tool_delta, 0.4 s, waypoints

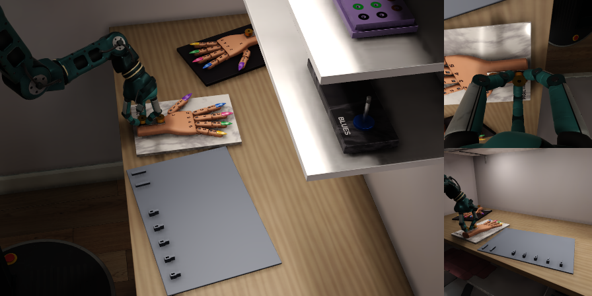R -217 1324 1398, 0 100 0, -91 0 41, 19, tips 0 -16 152, 17 10 152, -16 9 152. Base. Camera 1389, 0 72 70, 100 0 0

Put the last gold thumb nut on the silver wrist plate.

R501501499500500598486t500511495i486495494m515496493 B500500500
